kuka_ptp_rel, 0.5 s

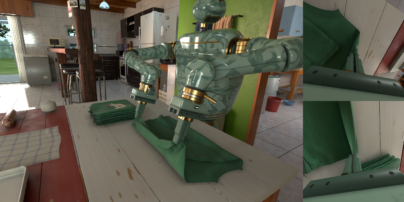R joints 95 10 -101 95 93 -96 34, 510 8 44, 32 -3 -95, 94 -8 32, 2. L joints 105 61 -106 105 97 -75 -25, 557 326 88, 33 -2 -94, 94 -7 33, 3. Torso joints 262. Base. Camera 876 643 338, -55 -79 -29, -82 57 2

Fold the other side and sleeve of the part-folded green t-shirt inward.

R: PTP_REL {A1 1.42, A2 -1.20, A3 -4.71, A4 9.36, A5 -8.02, A6 -4.25, A7 14.50}
R: GRIP(2.1)
L: PTP_REL {A1 -2.89, A2 15.31, A3 -0.08, A4 21.65, A5 -18.58, A6 4.13, A7 9.63}
L: GRIP(3.5)
